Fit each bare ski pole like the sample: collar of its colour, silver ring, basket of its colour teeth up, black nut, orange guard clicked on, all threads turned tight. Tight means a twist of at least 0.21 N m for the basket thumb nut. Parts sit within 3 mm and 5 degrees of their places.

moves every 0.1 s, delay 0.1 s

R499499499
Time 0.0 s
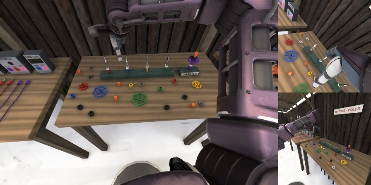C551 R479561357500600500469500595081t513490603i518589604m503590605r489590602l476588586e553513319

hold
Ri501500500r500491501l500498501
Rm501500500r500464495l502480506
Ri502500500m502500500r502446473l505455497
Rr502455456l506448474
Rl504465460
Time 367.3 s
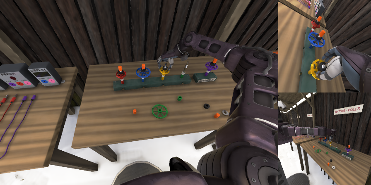C551 R539602383500600499412500547041t513513604i520566605m505566605r492534555l482533550e582548313

R502499500t500504500i500495500m500495500
R504499500
R503499500i500495500
Rt500504500i500495500m500495500
Ri500495500m500495500
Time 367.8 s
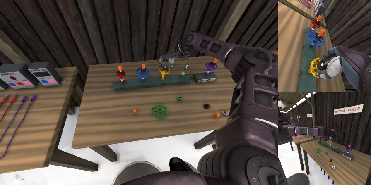C551 R540602383500600499412500547033t513516604i520561605m505561605r492534555l482533550e583548313

Rt499503500i500495500
Rt499504500i500499500m500495500
Rm500495500
Rt500501500i500498500m500499500
Rt501510498i499492498m500495498r500500499l500500499
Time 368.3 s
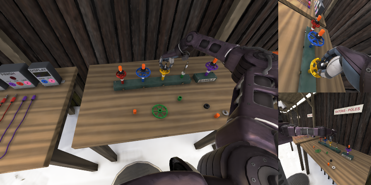C551 R540602384500600499412500547025t513519604i520557606m505556606r492534555l482533550e583548313

Rt502521494i499487497m500491496r500500497l500500498
Rt502525492i498486496m500488495
Rt502525492i498485496m499487495l501500498
Rt502520494i498488497m499489496r500500498l501501498
Rr500500498
Ri498488496r500500498l500500498
Rr500500498l500500498
R500499499500502500500
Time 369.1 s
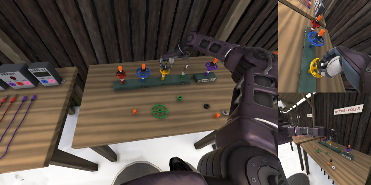C551 R540602384500600499412500547022t513521604i520556606m504555605r492534551l483534546e583548313

R500499499500510500500r500500498l500500498
R500499499500520499500
R500499498500526499500t502522493i498487496r499501498l500501499
R500499498501527500500l500501499
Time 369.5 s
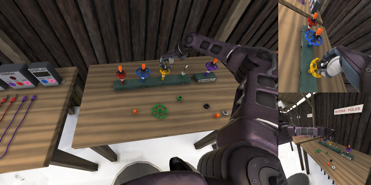C551 R540602384500600499419501559021t511521604i520556606m504554605r492534549l482533544e585547312

R499499499501527500500t505521493
R499499499500527500500t508523492i497486495m500489495r500501499l500501499
R499499499500527500500t510526490i497485494m500488494e501490498
R499499499500527500500t512527490i497485495m500487494r500501499
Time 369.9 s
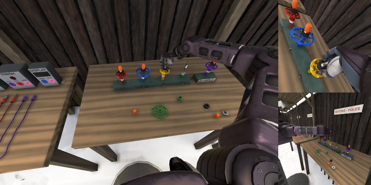C551 R540602384500600499443501582019t507523604i521555605m505554605r491535548l482534543e587544309

R500498499500528500500t514527490i497485495
R500498499500527501500t517527490m499486494
R500498499500522500500t519527489
R500498498500515500500t521527489
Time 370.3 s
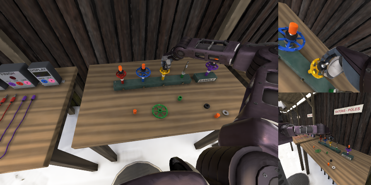C551 R540602383500600499477501597017t502524603i521552605m506554605r492536547l482535543e586542310

R499498498500511500500t522526489i495485494
R495498497500509500500i496482493m500493497
R493498497500509500500
R493498498500510500500t517524489i497481492m501498499
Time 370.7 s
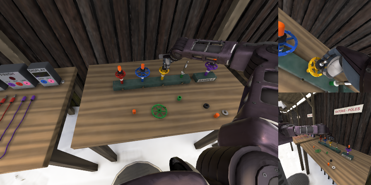C551 R540602384499600499498501600012t507527603i520555606m504547602r492536547l482535543e584542311

R493498498500516500500
R493498498500522500500t519524489i497480492
R492497498500525501500t509525490i498481494m500492497e485497511
R490497500500526501500e482495512
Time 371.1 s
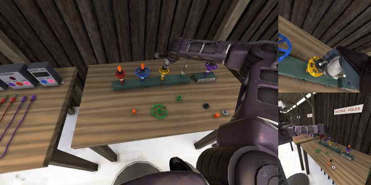C551 R541602383500600500522500598007t507529602i518554605m505545601r492536547l482535543e581542313

R489497500500527501500m499494498e478495514
R489498500500526500500i498482494m499494498e475491514
R490498500500526500500t511518492e473485513
R490498500500525501500e473486512
